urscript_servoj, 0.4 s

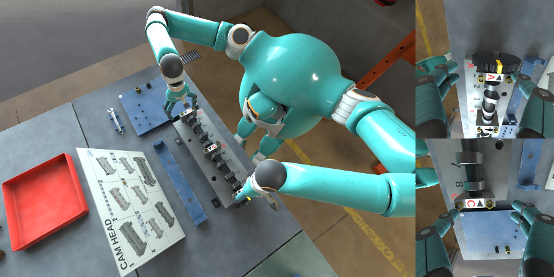R joints 82 83 -50 126 105 -98 80, 358 -256 161, 0 0 -100, 97 -26 0, 95, tips 0 -57 145, 12 56 147, -12 55 146. L joints 126 64 -104 110 -64 73 47, 428 155 159, 0 -1 -100, 97 -25 0, 95, tips 0 57 145, 12 -56 147, -12 -55 146. Torso joints 471. Base. Camera 597 123 822, -29 -29 -91, -68 73 -1
servoj([1.4240, 1.4419, -0.8640, 2.2004, 1.8343, -1.7061, 1.3917]) # right
rq_move(63) # right
set_thumb([0.000, -0.057, 0.145]) # right
set_index([0.012, 0.056, 0.147]) # right
set_middle([-0.012, 0.055, 0.146]) # right
servoj([2.2060, 1.1227, -1.8229, 1.9113, -1.1191, 1.2806, 0.8282]) # left
rq_move(63) # left
set_thumb([0.000, 0.057, 0.145]) # left
set_index([0.012, -0.056, 0.147]) # left
set_middle([-0.012, -0.055, 0.146]) # left
set_torso([0.471])
set_base([0.000, 0.000, 0.0000])

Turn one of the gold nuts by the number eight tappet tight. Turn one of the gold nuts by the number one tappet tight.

servoj([1.4622, 1.3602, -0.8753, 2.2153, 1.8280, -1.7262, 1.4877]) # right
set_middle([-0.012, 0.056, 0.146]) # right
servoj([2.2062, 1.0516, -1.8009, 1.8823, -1.1107, 1.2778, 0.8725]) # left
rq_move(65) # left
set_thumb([0.000, 0.055, 0.145]) # left
set_index([0.012, -0.056, 0.146]) # left
set_base([0.000, 0.000, -0.0001])
